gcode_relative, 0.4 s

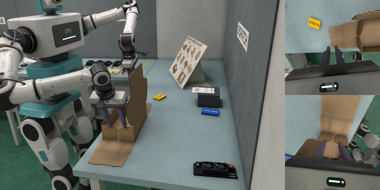R 466 -202 82, -2 35 -94, -99 -12 -3, 52. L 395 152 116, -2 18 -98, 12 -98 -18, 20. Base. Camera 883 -972 564, -34 86 -38, 94 34 -5

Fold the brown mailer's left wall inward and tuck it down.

T1 G91 G1 X0.0 Y0.0 Z0.0 A0.0 B0.0 C0.0 S52.0
T2 G91 G1 X16.4 Y41.3 Z-71.5 A0.8 B0.0 C-0.2 S0.0
